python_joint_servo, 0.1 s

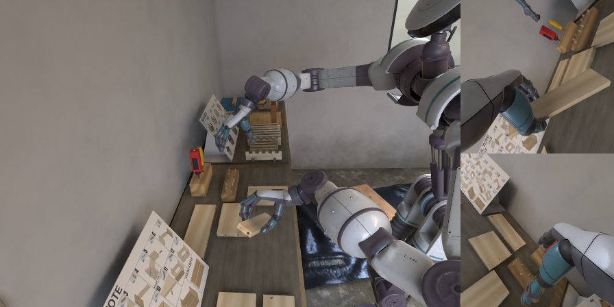R joints 78 51 -65 112 58 -71 36, 696 -153 1102, 0 0 -100, 92 39 0, 119, tips 21 -14 152, 30 130 154, 6 130 155. L joints 56 61 -71 132 -2 -66 46, 604 213 989, 50 31 -81, -81 50 -31, 48, tips 21 -23 153, 29 -91 154, 6 -92 154. Torso joints 547. Base. Camera 535 980 1704, 15 -86 -49, -99 -12 -9
right.servo_j([1.366, 0.883, -1.128, 1.949, 1.012, -1.236, 0.620])
right.gripper.move(0.119)
right.move_thumb(0.021, -0.014, 0.152)
right.move_index(0.030, 0.130, 0.154)
right.move_middle(0.006, 0.130, 0.155)
left.servo_j([0.974, 1.072, -1.241, 2.304, -0.027, -1.151, 0.798])
left.gripper.move(0.048)
left.move_thumb(0.021, -0.023, 0.153)
left.move_index(0.029, -0.091, 0.154)
left.move_middle(0.006, -0.092, 0.154)
torso.move(0.547)
base.move(0.000, 0.000, 0.000)

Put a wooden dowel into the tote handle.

left.servo_j([0.983, 1.071, -1.266, 2.340, -0.128, -1.127, 0.706])
left.gripper.move(0.034)
left.move_thumb(0.025, -0.064, 0.140)
left.move_index(0.029, -0.063, 0.146)
left.move_middle(0.007, -0.078, 0.150)
